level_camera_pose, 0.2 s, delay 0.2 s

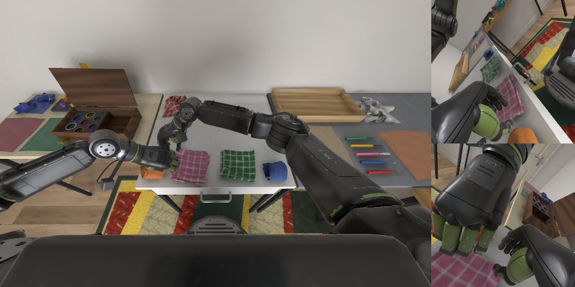R -183 512 330, 0 100 -7, -100 0 1, 29, tips 15 25 124, 21 69 125, 4 68 125, -12 69 122, -27 71 110. L -187 510 234, 0 99 16, -100 0 1, 28, tips 15 -26 124, 21 -68 125, 4 -69 125, -12 -68 122, -28 -71 109. Base. Head 0 55. Camera 1362, 0 82 57, 100 0 0
R454628332500600493400500501029t500500500i500500500m500500500r500500500l500500500 L453627308500599516400500501028t500500500i500500500m500500500r500500500l500500500 B500500500 E500500

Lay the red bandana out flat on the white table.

R455628332500600493400500501029 L454627308500599516400500501028 B509515499 E499500
